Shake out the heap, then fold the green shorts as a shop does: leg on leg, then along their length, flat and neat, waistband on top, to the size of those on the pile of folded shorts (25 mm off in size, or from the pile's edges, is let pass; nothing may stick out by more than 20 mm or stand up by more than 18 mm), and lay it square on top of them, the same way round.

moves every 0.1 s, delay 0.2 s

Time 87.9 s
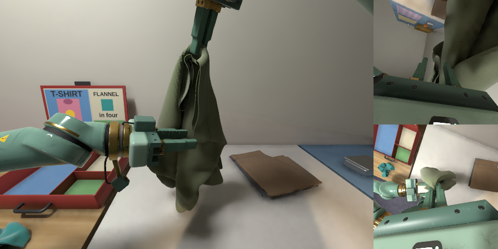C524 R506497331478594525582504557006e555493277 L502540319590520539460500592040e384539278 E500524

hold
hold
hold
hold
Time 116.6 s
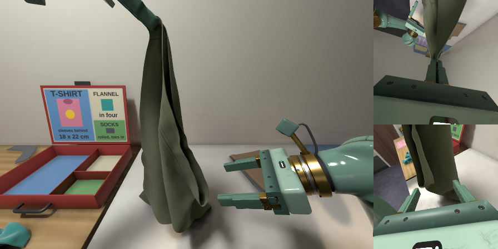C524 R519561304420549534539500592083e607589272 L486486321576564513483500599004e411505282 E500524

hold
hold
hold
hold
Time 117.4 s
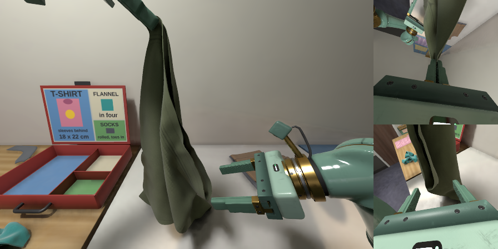C524 R518561304420549534539501592083e606590272 L486486321576564513483500599004e411505282 E500524

hold
hold
hold
hold
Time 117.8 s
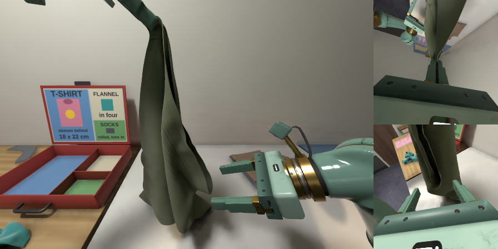C524 R518561304420549534539501592083e606590272 L486486321576564513483500599004e411505282 E500524

hold
hold
hold
hold
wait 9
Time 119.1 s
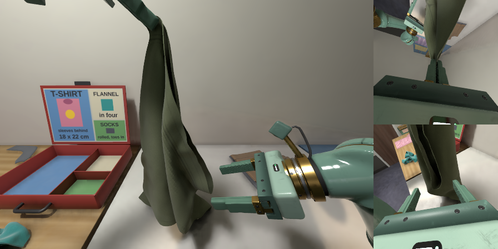C524 R518561304420549534539501592083e606590272 L486486321576564513483500599004e411505282 E500524

hold
hold
hold
hold
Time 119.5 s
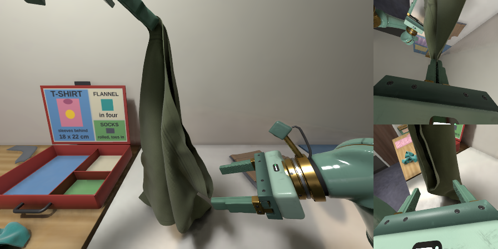C524 R518561304420549534539501592083e606590272 L486486321576564513483500599004e411505282 E500524

hold
hold
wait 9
R496502499500501499495
R492504500500502499486
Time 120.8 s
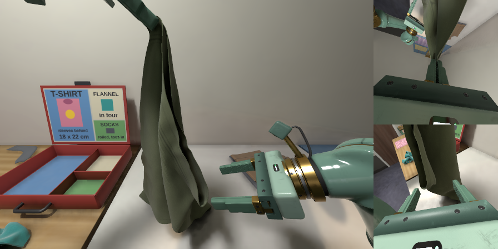C524 R518561304420549534539501592083e606590272 L486486321576564513483500599004e411505282 E500524

R487506502500503500500
R484507503500503500491
R483508503500504500500
R484508503501504500496
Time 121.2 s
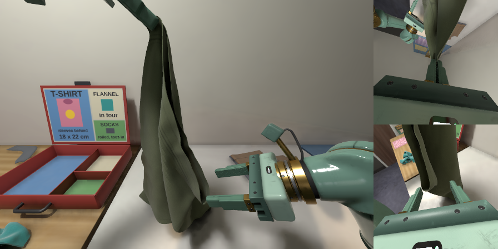C524 R513564305421550537543501591060e603590274 L486486321575564513483500599004e411505282 E500524

R487507501501503501500
R491505501500502501500
R495502500
hold
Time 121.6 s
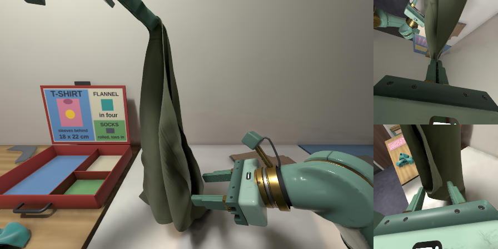C524 R507567306423549541547500588056e599592276 L486486321575564513483500599004e411505282 E500524

hold
R500500499500500500472
hold
R500499499
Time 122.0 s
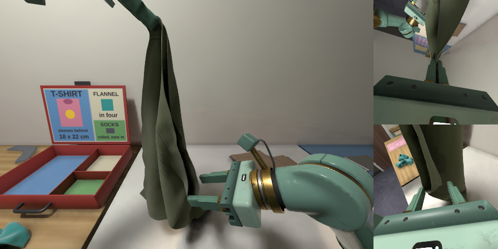C524 R506568307423549541547501588056e598592276 L486486321575564513483500599004e411505282 E500524

hold
hold
R500500499500500500490
R500500499500500500490
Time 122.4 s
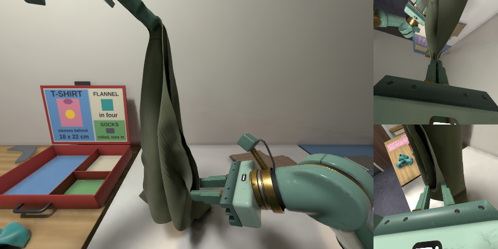C524 R506568306423549541547501588028e598592276 L486486321576564513483500599004e411505282 E500524

R500499499500500500491
R500499500500500500491
R500499500500500500492
R500500499500500500495
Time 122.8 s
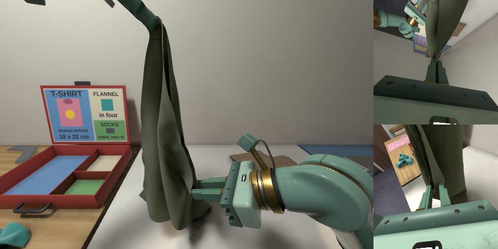C524 R506568306423549541547501588007e598592276 L486486321576564513483500599004e411505282 E500524

hold
hold
hold
hold
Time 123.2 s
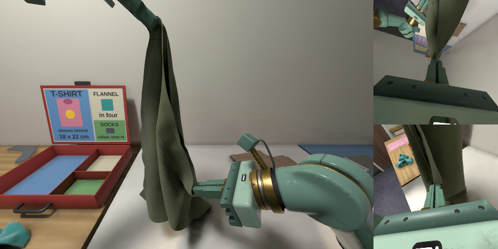C524 R506568306423549541547501588002e598592276 L486486321576564513483500599004e411505282 E500524

hold
hold
hold
hold
hold
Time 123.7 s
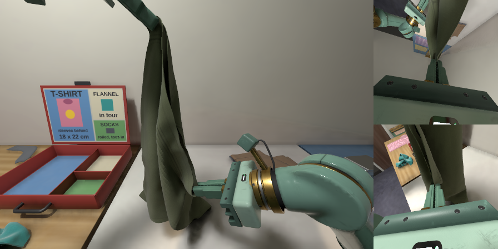C524 R506568306423550541547501588002e598592276 L486486321576564513483500599004e411505282 E500524

hold
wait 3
R503497497500498500500
R505495495500496500500
R506495494501496500500
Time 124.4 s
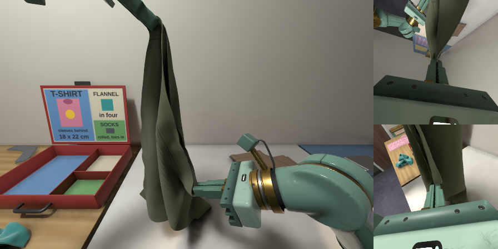C524 R507567306423550540546501589002e599592276 L486486321576564513483500599004e411505282 E500524

R506495494500496500500
R506495494500495500500
R506495495500495499531
hold
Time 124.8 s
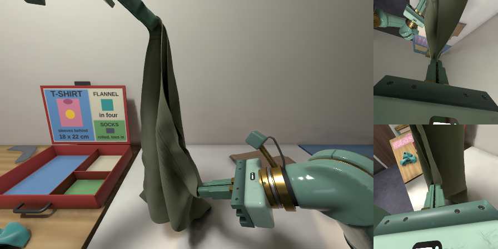C524 R509565304420549535540501592002e601591275 L486486321576564513483500599004e411505282 E500524

R501499498
hold
R500499499500500501533
hold
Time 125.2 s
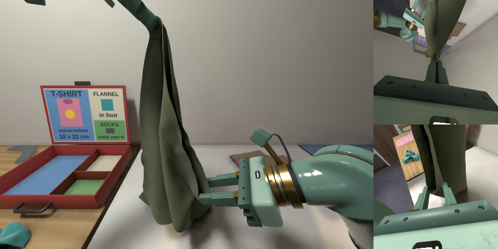C524 R510565303420550533538500592033e602590275 L486486321576564513483500599004e411505282 E500524

hold
hold
R500500499500500500528
hold
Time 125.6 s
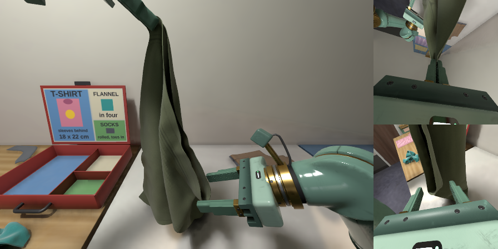C524 R510565303419549533538501592066e602591274 L486486321576564513483500599004e411505282 E500524

hold
hold
R500499500
hold
